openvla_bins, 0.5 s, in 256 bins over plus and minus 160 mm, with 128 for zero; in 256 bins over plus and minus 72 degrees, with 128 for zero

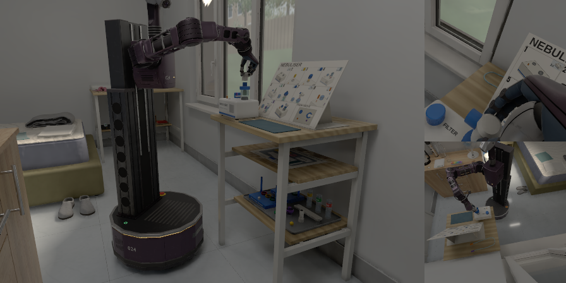R 161 -323 1390, -19 83 52, 84 -13 53, 22, tips 13 18 105, 20 53 105, 5 52 106, -8 36 47, -18 35 43. Base. Camera 1024, -1 -97 -25

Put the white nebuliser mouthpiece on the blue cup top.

128 140 131 128 128 127 23 128 128 128 128 128 128 128 128 128 128 128 128 128 128 128 128 128 128
